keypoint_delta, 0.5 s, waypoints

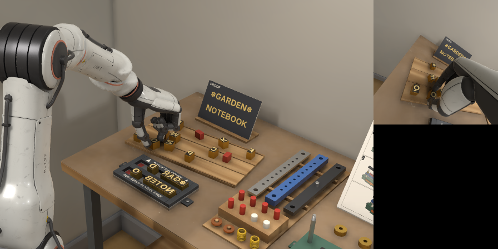R -66 832 1308, 2 100 3, 78 -3 63, 9, tips 21 43 177, 22 87 178, 9 62 105, -14 57 93, -30 55 85. Base. Camera 870, 1 52 86, 100 -3 0

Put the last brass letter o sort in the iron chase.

R500500499507500507492501496t501512496i502487495m500500495r500500496l501501496 B500500500
